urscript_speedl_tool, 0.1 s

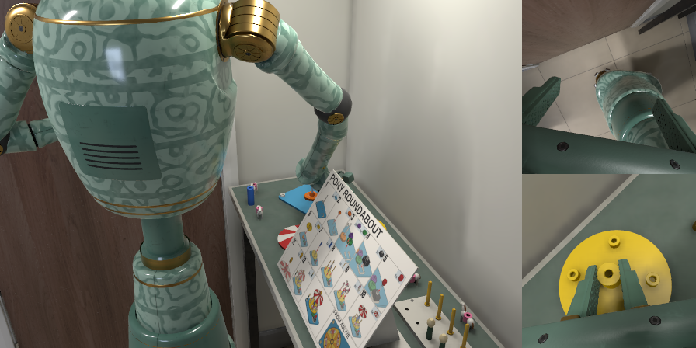R 261 834 1295, 68 68 -29, -39 0 -92, 24. L -410 689 1373, 7 98 20, 94 0 -33, 110. Base. Camera 866, -2 46 89, 100 4 0

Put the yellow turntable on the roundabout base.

speedl(in_tool([0.070, -0.046, -0.165, 0.14, -0.01, -0.13]), a=5) # right
rq_move(223) # right
speedl(in_tool([0.000, 0.000, 0.000, 0.00, 0.00, 0.00]), a=5) # left
rq_move(0) # left
set_base([0.000, 0.000, 0.00])
